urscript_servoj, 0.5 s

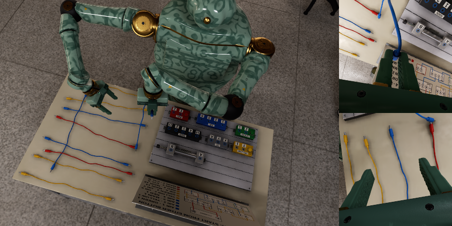R joints 55 91 -70 119 136 -69 -56, 325 -327 1000, 0 57 -82, 100 -1 0, 71. L joints 99 -11 -76 84 135 -136 -22, 380 -120 1160, 16 4 -99, -23 97 0, 10. Torso joints 389. Base. Camera 802 -28 2083, -43 -2 -90, -24 97 9
servoj([0.9538, 1.5899, -1.2169, 2.0741, 2.3649, -1.2066, -0.9845]) # right
rq_move(90) # right
servoj([1.7250, -0.1952, -1.3257, 1.4710, 2.3491, -2.3684, -0.3871]) # left
rq_move(231) # left
set_torso([0.389])
set_base([0.000, 0.000, 0.0000])

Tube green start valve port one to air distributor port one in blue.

servoj([0.9351, 1.3167, -1.2443, 1.9120, 2.2123, -1.1741, -0.9221]) # right
servoj([1.8408, -0.3422, -1.1807, 1.0932, 2.3008, -2.3436, -1.2491]) # left
rq_move(255) # left
set_torso([0.390])
set_base([0.000, 0.000, -0.0001])
